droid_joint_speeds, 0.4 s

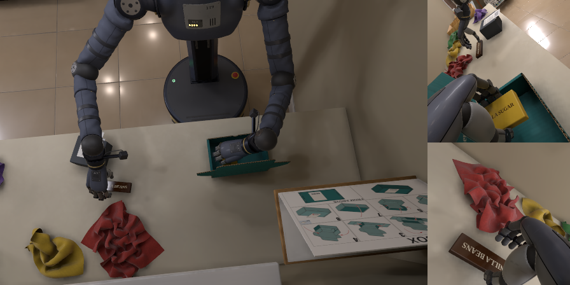R joints 31 45 -22 85 35 -65 24, 626 -415 52, 4 0 -100, 98 -18 4, 53, tips 15 13 124, 21 81 125, 4 81 125, -12 81 122, -27 83 109. L joints 44 13 -27 84 64 -95 -50, 550 51 109, 0 -3 -100, -3 100 -3, 51, tips 15 -12 124, 21 -78 126, 4 -78 125, -13 -78 121, -27 -74 109. Torso joints 708. Base. Camera 801 -30 1279, -24 2 -97, 10 100 0

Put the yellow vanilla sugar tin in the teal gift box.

[0.00, 0.00, 0.00, -0.01, 0.00, 0.00, -0.01, 0.45, 0.000, 0.000, 0.000, 0.000, 0.000, 0.000, 0.000, 0.000, 0.000, 0.000, 0.000, 0.000, 0.000, 0.000, 0.000, -0.08, 0.00, -0.03, -0.06, -0.04, 0.10, -0.09, 0.62, 0.000, 0.000, 0.000, 0.000, 0.000, 0.000, 0.000, 0.000, 0.000, 0.000, 0.000, 0.000, 0.000, 0.000, 0.000, 0.000, 0.000, 0.000, 0.000]
